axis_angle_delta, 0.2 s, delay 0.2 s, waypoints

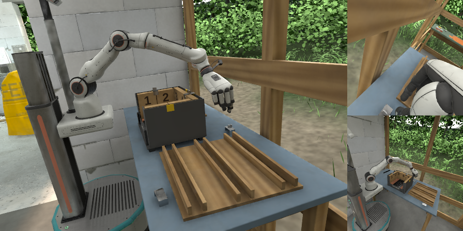R 758 -396 137, 16 2 -99, 15 -99 1, 5, tips 21 48 176, 23 85 178, 9 62 105, -14 57 94, -30 56 84. Base. Camera 270 -1323 475, 21 92 -32, 96 -26 -11

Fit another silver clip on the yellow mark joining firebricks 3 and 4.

position: 1.4 0.5 -4.8; rotation: -0.01 -0.12 -0.99 10.6; gripper: 0.4; thumb: 0.0 0.0 0.0; index: 0.0 0.0 0.0; middle: 0.0 0.0 0.0; ring: 0.0 0.0 0.0; little: 0.0 0.0 0.0
base: 0.0 0.0 0.0
